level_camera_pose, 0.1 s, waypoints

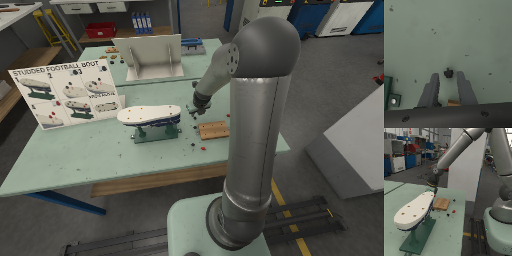R 19 578 543, -14 94 31, 92 0 40, 26. Camera 631, 0 79 61, 100 0 0
R505645386486594531592500540026

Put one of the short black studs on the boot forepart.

R505650386484594530588500548026
